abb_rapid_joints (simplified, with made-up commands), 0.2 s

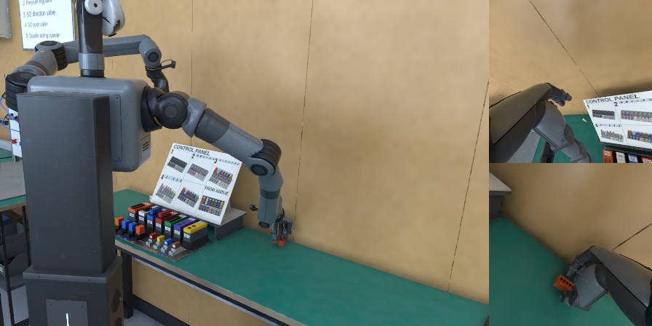R joints 1 67 -49 72 1 -20 101, 451 -573 23, 2 -1 -100, 84 -54 3, 27, tips 17 25 123, 25 69 124, 6 69 124, -13 40 67. L joints 107 40 -75 76 -102 81 -120, 605 -52 551, 0 0 -100, -100 0 0, 96, tips 17 13 122, 29 -106 123, 6 -107 125, -18 -107 121. Torso joints 815. Base. Camera -993 -453 694, 97 2 -24, 4 -100 4
T_ROB_R: MoveAbsJ [1.1,67.2,-49.3,71.8,0.9,-20.1,100.6], v10, fine, tool0;
T_ROB_R: g_MoveTo 27.3;
T_ROB_R: Set_thumb [17.2,25.0,123.5];
T_ROB_R: Set_index [25.5,68.6,124.3];
T_ROB_R: Set_middle [5.6,68.8,124.2];
T_ROB_R: Set_ring [-13.1,40.3,66.6];
T_ROB_L: MoveAbsJ [106.7,40.3,-75.0,76.3,-101.9,80.5,-119.7], v10, fine, tool0;
T_ROB_L: g_MoveTo 96.0;
T_ROB_L: Set_thumb [16.9,12.6,122.0];
T_ROB_L: Set_index [29.1,-106.0,123.5];
T_ROB_L: Set_middle [5.6,-106.9,124.6];
T_ROB_L: Set_ring [-18.0,-107.0,121.0];
Set_torso [814.8];
Set_base [0.0,0.0,0.0];

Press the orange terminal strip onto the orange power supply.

T_ROB_R: MoveAbsJ [1.0,67.2,-49.2,71.9,0.8,-20.2,100.7], v10, fine, tool0;
T_ROB_R: g_MoveTo 27.6;
T_ROB_R: Set_thumb [17.2,24.6,123.5];
T_ROB_R: Set_index [25.4,68.8,124.3];
T_ROB_R: Set_middle [5.6,68.9,124.1];
T_ROB_R: Set_ring [-13.1,40.3,66.7];
